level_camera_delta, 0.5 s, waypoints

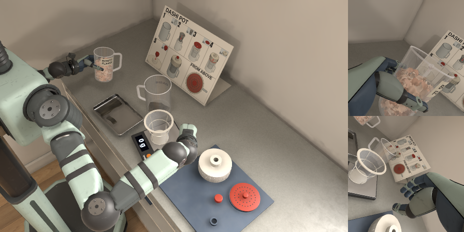R 39 907 617, 4 97 26, 13 -26 96, 26, tips 13 20 105, 18 59 106, 3 59 106, -10 59 102. L -320 984 1082, 96 28 2, 7 -19 -98, 80, tips 12 7 104, 18 -87 105, 3 -84 105, -11 -83 102. Base. Camera 1130, 0 78 62, 100 0 0

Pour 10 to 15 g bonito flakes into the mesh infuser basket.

R500500500500500500501t500500500i500500500m500500500r500500500 L540476383484536502485t501467502i500516503m500511500r500505501
